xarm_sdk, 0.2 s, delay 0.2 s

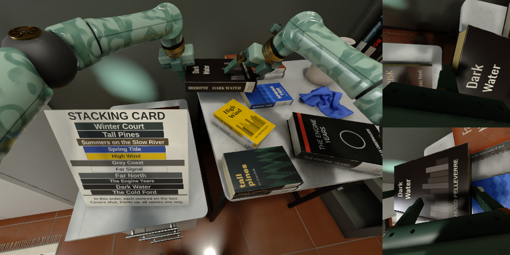R 753 -92 865, 36 46 -81, 32 -88 -36, 110. L 740 119 837, 26 -13 -96, 12 -98 16, 0. Base. Head 9 52. Camera 226 10 1190, 61 9 -79, 15 -99 0
right.set_servo_cartesian([752.8, -92.3, 865.0, -156.1, -27.7, 8.6])
right.set_gripper_position(850)
left.set_servo_cartesian([740.0, 119.3, 837.1, 170.4, -13.7, 9.2])
left.set_gripper_position(0)
base.move(0.0, 0.0, 0.0)
head.move(8.6, 51.6)

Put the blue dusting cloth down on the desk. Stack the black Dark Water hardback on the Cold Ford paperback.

right.set_servo_cartesian([748.2, -78.2, 869.9, -153.6, -28.2, 9.3])
left.set_servo_cartesian([738.3, 107.6, 842.6, 168.0, -13.9, 9.4])
base.move(-2.2, 8.4, -0.2)
